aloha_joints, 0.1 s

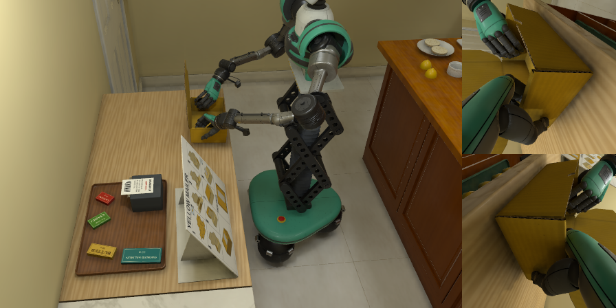R joints 11 24 -37 103 34 -40 -71, 485 -22 924, 73 -1 -68, 0 100 -1, 4, tips 12 39 123, 21 59 125, 4 59 125, -12 59 121, -28 59 109. L joints 48 66 -79 103 94 -17 -87, 484 206 928, 64 0 -77, 0 100 0, 4, tips 16 -37 123, 22 -56 126, 4 -57 125, -13 -58 121, -27 -57 110. Torso joints 397. Base. Camera 501 1681 2126, -7 -75 -66, -100 9 0
[0.840, 1.157, -1.377, 1.791, 1.639, -0.296, -1.519, 0.05, 0.016, -0.037, 0.123, 0.022, -0.056, 0.126, 0.004, -0.057, 0.125, -0.013, -0.058, 0.121, -0.027, -0.057, 0.110, 0.201, 0.413, -0.642, 1.797, 0.591, -0.705, -1.240, 0.05, 0.012, 0.039, 0.123, 0.021, 0.059, 0.125, 0.004, 0.059, 0.125, -0.012, 0.059, 0.121, -0.028, 0.059, 0.109, 0.397, 0.000, 0.000, 0.000]

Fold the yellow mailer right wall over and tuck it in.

[0.819, 1.150, -1.354, 1.750, 1.718, -0.300, -1.608, 0.00, 0.017, -0.053, 0.116, 0.020, -0.045, 0.121, 0.004, -0.050, 0.122, -0.012, -0.057, 0.121, -0.027, -0.056, 0.109, 0.229, 0.388, -0.656, 1.742, 0.615, -0.684, -1.267, 0.00, 0.014, 0.056, 0.117, 0.020, 0.050, 0.121, 0.004, 0.053, 0.123, -0.012, 0.056, 0.121, -0.028, 0.057, 0.109, 0.397, 0.000, 0.000, 0.000]
